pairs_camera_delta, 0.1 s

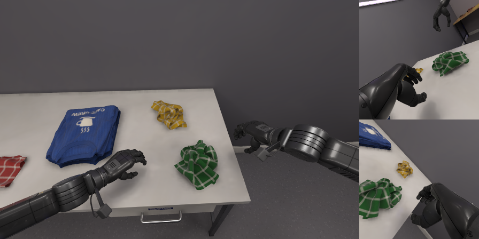R 228 86 597, -8 56 83, -38 -78 49, 42, tips 15 18 124, 21 75 125, 4 76 126, -13 76 122, -28 78 110. L -151 179 608, 32 35 88, -56 82 -12, 33, tips 15 -23 124, 21 -71 125, 4 -72 125, -13 -72 122, -28 -74 109. Base. Head -3 45. Camera 1485, 0 -71 -70

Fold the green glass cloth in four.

R: position x=+0 y=+0 z=+0 grip=+1 thumb thumb_x=+0 thumb_y=+0 thumb_z=+0 index index_x=+0 index_y=+1 index_z=+0 middle middle_x=+0 middle_y=+0 middle_z=+1 ring ring_x=+0 ring_y=-1 ring_z=+0 little little_x=+0 little_y=+0 little_z=+0 | L: position x=+43 y=+15 z=+14 rotation rx=+2.5 ry=+4.9 rz=+1.4 grip=-1 thumb thumb_x=+0 thumb_y=+1 thumb_z=+0 index index_x=+0 index_y=+1 index_z=+0 middle middle_x=+0 middle_y=+1 middle_z=+0 ring ring_x=+0 ring_y=+1 ring_z=+0 little little_x=+0 little_y=+0 little_z=+0 | base forward=+0 left=+0 turn_left=+0.0
